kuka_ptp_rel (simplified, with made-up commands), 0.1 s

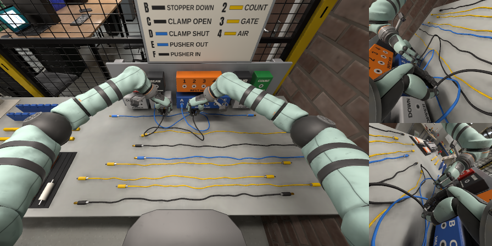R joints 68 36 -55 71 116 -68 -32, 566 -43 76, 5 8 -100, 9 99 9, 6, tips 13 29 104, 20 47 105, 4 48 106. L joints 69 38 -55 70 116 -81 -30, 567 96 77, 4 9 -99, -2 100 9, 6, tips 12 -29 105, 19 -46 105, 5 -49 105. Torso joints 252. Base. Head 0 45. Camera 136 0 551, 62 0 -79, 0 -100 0

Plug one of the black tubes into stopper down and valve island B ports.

R: PTP_REL {A1 0.07, A2 -0.96, A3 0.46, A4 -1.91, A5 0.66, A6 -0.56, A7 -1.73}
R: GRIP(0.0)
L: PTP_REL {A1 0.60, A2 -1.23, A3 -0.15, A4 -2.28, A5 0.27, A6 -0.65, A7 -0.86}
L: GRIP(0.0)
